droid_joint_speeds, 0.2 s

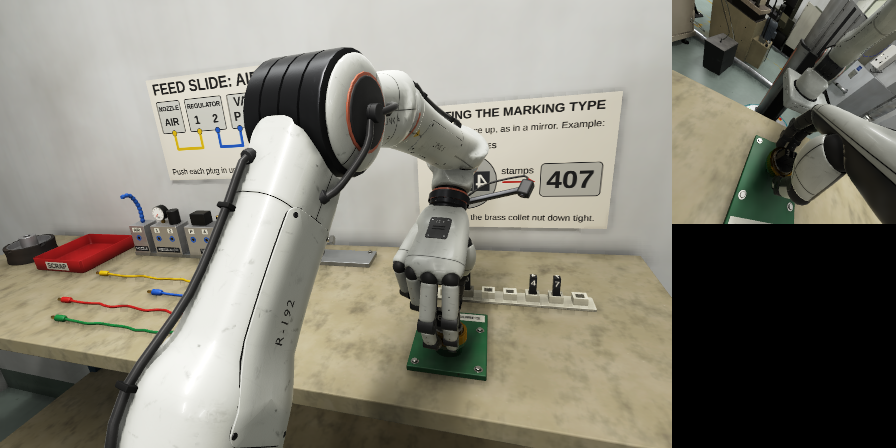R joints 22 34 77 -52 135 129, 509 -208 931, -1 0 -100, -94 35 1, 49, tips 14 31 176, 34 100 177, 9 102 178, -15 61 80, -31 59 72. Torso joints 445. Base. Camera -80 -171 1331, 92 20 -33, 18 -98 -11

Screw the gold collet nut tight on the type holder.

[0.20, 0.01, -0.02, 0.51, -0.08, 0.75, 0.75, 0.011, 0.001, 0.000, 0.000, 0.000, 0.000, 0.000, 0.000, 0.000, 0.000, 0.000, 0.000, 0.000, 0.000, 0.000, 0.000, 0.000, 0.000, 0.00]
